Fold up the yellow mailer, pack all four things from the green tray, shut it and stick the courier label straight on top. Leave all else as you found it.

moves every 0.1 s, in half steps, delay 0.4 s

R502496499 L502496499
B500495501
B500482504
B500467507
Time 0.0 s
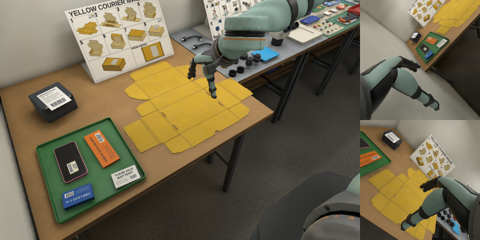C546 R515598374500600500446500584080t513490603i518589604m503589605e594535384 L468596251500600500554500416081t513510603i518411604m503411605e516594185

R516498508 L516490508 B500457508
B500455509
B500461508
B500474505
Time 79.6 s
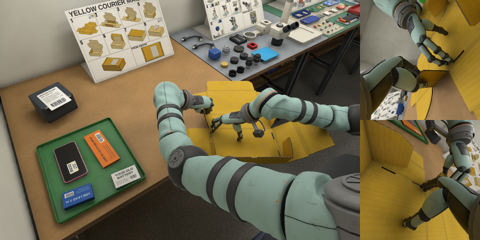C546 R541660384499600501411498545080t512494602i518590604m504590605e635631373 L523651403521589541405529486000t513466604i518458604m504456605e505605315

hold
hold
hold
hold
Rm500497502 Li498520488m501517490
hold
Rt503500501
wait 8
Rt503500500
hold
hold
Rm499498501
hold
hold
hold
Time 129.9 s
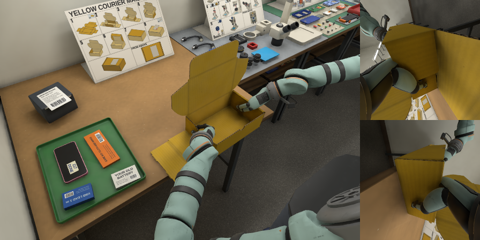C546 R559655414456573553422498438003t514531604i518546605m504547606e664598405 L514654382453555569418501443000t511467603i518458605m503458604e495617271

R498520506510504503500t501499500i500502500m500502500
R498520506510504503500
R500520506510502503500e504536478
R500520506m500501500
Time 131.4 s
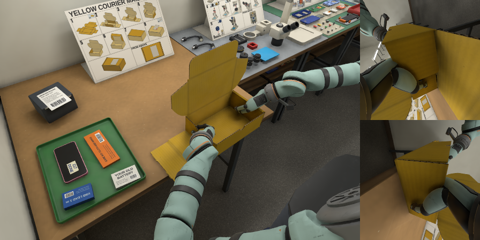C546 R558656414462573557419503442010t513527604i518549605m504549606e663604402 L514654382453555569418501443000t512467603i518458605m503458604e495617271

R500526506509498506500t501505499
Rt501506499
hold
Rt501507499
hold
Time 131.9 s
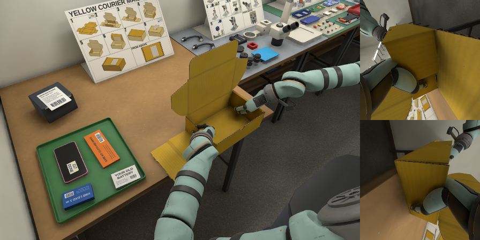C546 R558657413464573557418504443012t512526605i517551605m504550605e662604401 L514654382453555569418501443000t512467603i518458605m503458604e495617271

Rt502505498i500502500m500503500 L498514501t504473486i497519490m501510494
Rt502500498i500507500m500507500 Lt501490496i499507497m500503498
Rt502498498 Lt500501500i500499500m500499500
Lt500501500i500499500
Rt501498499 Lt500501500i500498500m500498500
R502524509 Lt500501500i500498500m500498500
Rt500498500 Lt501504500i500493500m499494500
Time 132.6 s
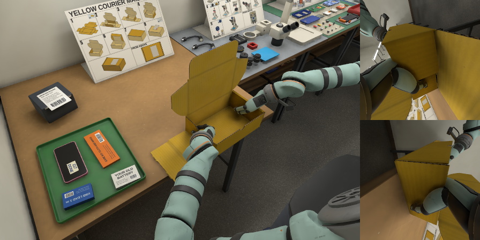C546 R558657413464573557418505442014t512526605i518553605m504553605e662604402 L514654382453555569418501443000t512468603i518458605m504458604e495617271

Rt500498501 Lt501511500i500486500m500488501
Lt502513500m500488501
Lt502512500
Rt500500501 Lt501508500
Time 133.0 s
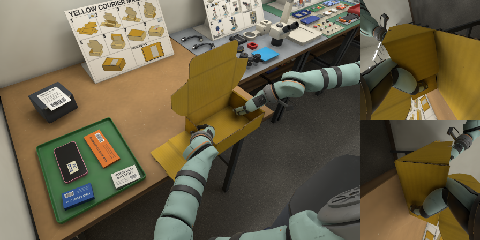C546 R558657413464573557419505442022t514523603i518558605m504557605e662604402 L514654382453556569418501443002t511471604i518456606m503456604e495616271

hold
Rt499500501
R504514509508498508500 Lt500500501i499500500
R504506507t499501500 Lt500498501
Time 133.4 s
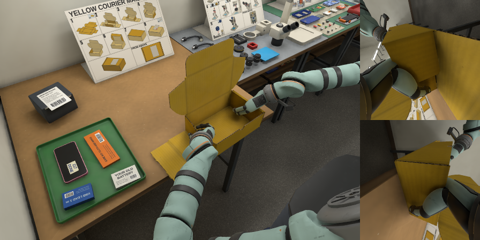C546 R558657413463573557419505442024t513521604i518558605m504557605e662604401 L514654382454556569417501444026t513482604i518443606m503444605e495616271

R504506507506498510500 L503504505499496502500t500497501
L511498507498494499500t500496500
Rt500501499 L516494508499494498500t500496500
R503504503t500499499i500501500m500502500 L515486504493494496500t499500500i500498500m500497501
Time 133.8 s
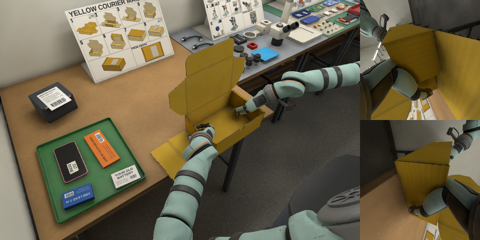C546 R558657413463573557419505442025t513520605i518558605m504557605e662604402 L514654382454556569417501444032t513487604i518442606m503443605e495616271

R509480498499496504500 L511464490481496487500m500497500
R512450493494494500500t500497500i500502500m500503500e513456522 L507442473469498475500t499502500i500497500m500496500e453442514
R515428481486496496500t500495500i500505500m500505500e511438528 L507432458470496473500t500505500i500494500m500494500e454436502
R516424471482498491500t500497500i500503500m500503500e505438526 L507432450476488473500t500501500i500498500m500498500
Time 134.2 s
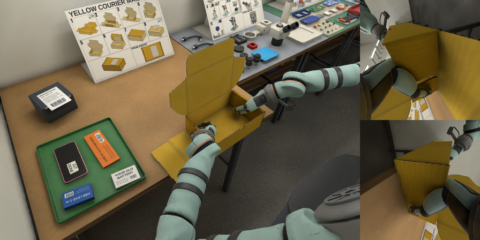C546 R558656414462572558419503442024t512521605i518558605m504557605e664605401 L515654383453558566419501442029t513484605i517442606m503443605e497618272

R501436465473506487500t500492500i500508500m500507500e484452523 L498454454491474471500t500505500i500494500m500494500
R481454468461514482500t500498500i500502500m500502500 L487478463506460469500t500501500i500498500m500498500
R467472475455520482500t500493500i500507500m500506500 L483492469513454468500t500505500i500494500m500494500
R459488477453522483500t500498500i500502500m500502500 L483496471512454470500t500501500i500499500m500499500
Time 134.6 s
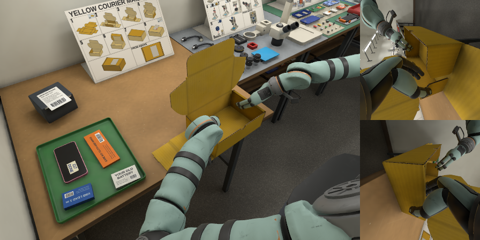C546 R560649413461574554420502440027t512519604i518559605m504560605e666597405 L517645379459574554421501439032t512484605i517439606m503439605e489609274

R456496478453524483500t500493500i500507500m500507500 L483496471514452471500t500505500i500495500m500495500
R458502481455526484500t500498500i500501500m500502500 L485496471516452471500t500502500i500498500m500498500
R461524483465524485500t500493500i500506500m500506500 L485496471513452473500t500505500i500495500m500495500
R466548487475522485500t501498500i500501500m500501500 L485494471513452473500t500502500i500498500m500498500
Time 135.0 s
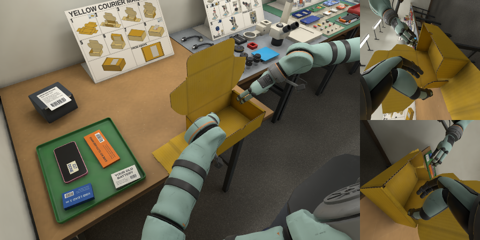C546 R558638405475591533415495448039t512513604i518565605m504566605e660589409 L516637369467584544442519421041t512488605i517434606m503434605e491611264

R475568493489518487500t501493500i500507500m500507500 L483496469515452473500t500504500i500496500m500496500
R482576497501512490500t500498500i500502500m500502500 L484502465515452473500t500503500i500497500m500497500
R490568497503508495500t500493500i500507500m500507500 L481518456517454475500t500506500i500494500m500494500
R498552499503506497500t500490500i500510500m500510500e485520488 L474538441518460480500t500504500i500496500m500496500
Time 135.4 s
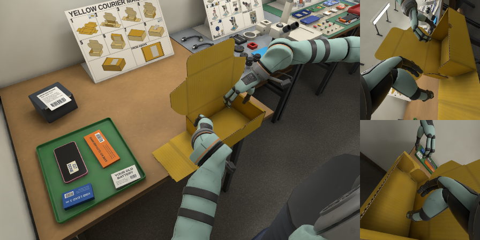C546 R549640400491600504406493467049t512508604i518570605m503570605e647593408 L512636363472587541480537409049t512491605i517430606m503430605e503623254

R501538498t500486499i500513499m500514500 L474560433515472491500t500506500i500494500m500494500
R500528500i500510499 L476572434512484503500
R502520499m500509500 L486550457
Rm500510500 L495520486501498502500
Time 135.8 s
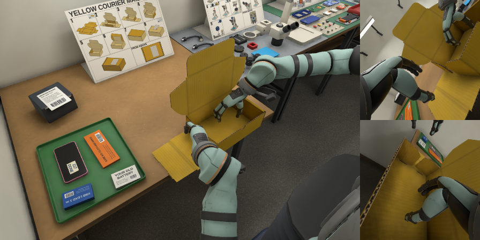C546 R544655399500600500403499477059t513503604i518575605m503575606e639600404 L508637355476587542521547415057t512496605i517425606m503425605e522633246

Rm500511500
R500516500m500512500 L497500503500500500500
Rm500513500
Rm500515500
